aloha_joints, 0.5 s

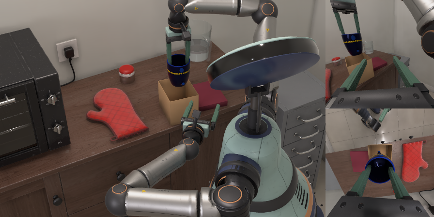R joints -7 136 23 96 -43 95 -99, 364 -341 1023, 0 0 -100, 86 51 1, 52. L joints 86 12 -96 129 -8 -30 -88, 236 -215 950, 4 -100 -4, -100 -4 1, 80. Torso joints 171. Camera -105 1175 2086, 26 -74 -62, -95 -31 -3
[1.501, 0.211, -1.675, 2.255, -0.134, -0.518, -1.532, 1.00, -0.120, 2.375, 0.409, 1.674, -0.748, 1.654, -1.734, 0.65, 0.171]

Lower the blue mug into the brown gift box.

[1.501, 0.210, -1.675, 2.255, -0.134, -0.518, -1.532, 1.00, -0.132, 2.357, 0.397, 1.706, -0.766, 1.620, -1.725, 1.00, 0.171]
